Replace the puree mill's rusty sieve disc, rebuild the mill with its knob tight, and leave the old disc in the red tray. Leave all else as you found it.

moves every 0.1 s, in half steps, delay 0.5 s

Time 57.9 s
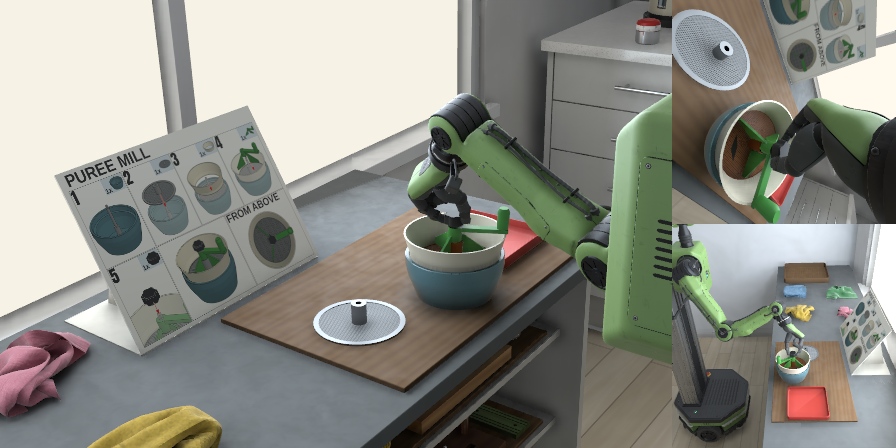C523 R539652613547577544416524548015t517526624i515566625m507545563r490543556e587638541

R500496500t500501500i500499500
Rt500499500i500501500
R500494500497504501500t500498500i500502500
R500492504488522508500t499497500i500504500
R501492507475544515500t499494500i500506500m500499502r500499502
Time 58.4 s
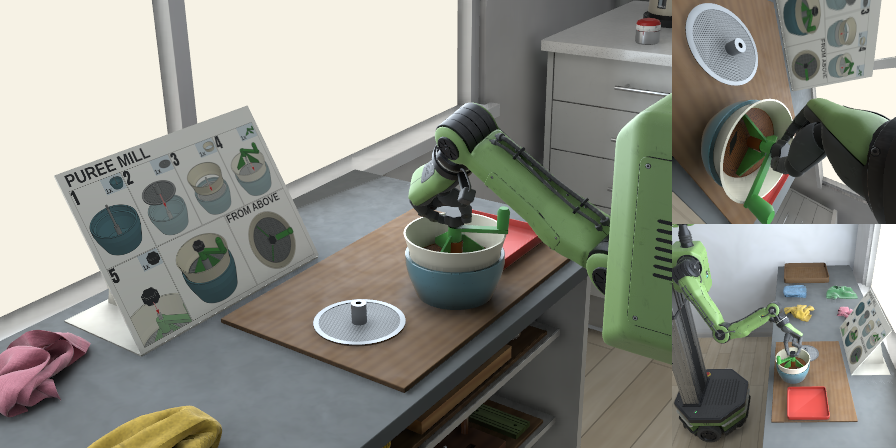C523 R539652613546575547414524546015t517525624i515567625m507545563r490543556e588640540

R500496509470562522500t498495500m500499506r500499505
R501496512472576527500m500498507r500497506
R506496511476590533500i500502501m500499507r500498506
R508496510482602536500m499500505r500499505
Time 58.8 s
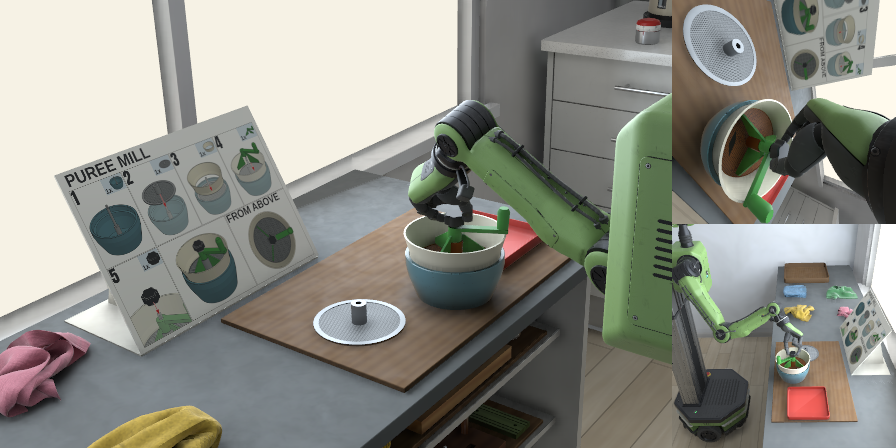C523 R539651613547580536419523554020t517522625i515570625m507545563r490543556e586638542

R510498507489606534500i500501500m499501504
R509500504496606533500
R508502501502598529500r500500501
R509502500506584525500
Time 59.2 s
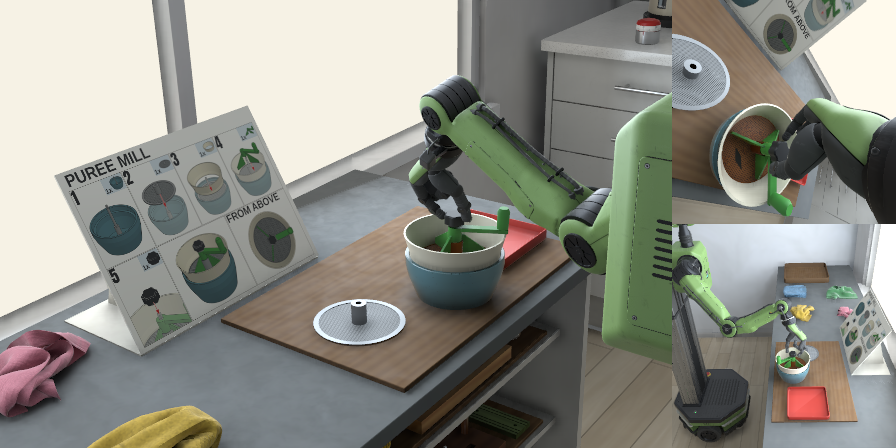C523 R539651614536593492459524588026t516518625i515575626m507543571r490540563e579629548

R507502499504550515500
R503500499
hold
hold
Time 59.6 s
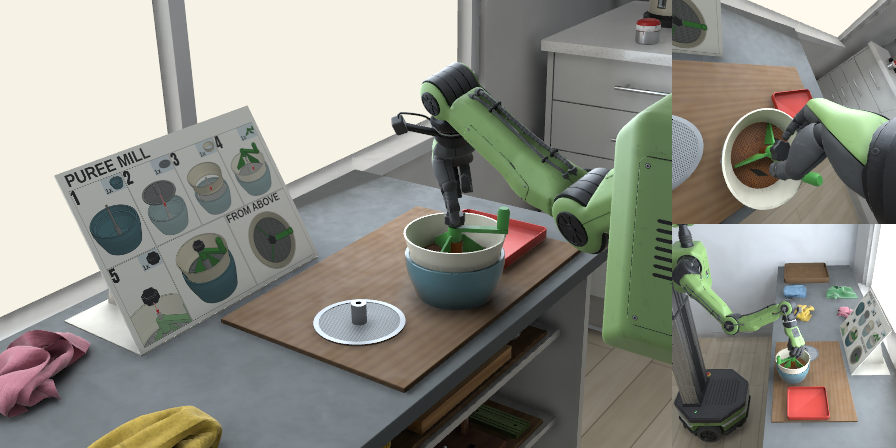C523 R539651614502597475519524595027t516518625i515576625m506544574r490540565e579625551

Rt499505500i500495500
R500502500
Rt500505500
R500504500t500505500i500495500
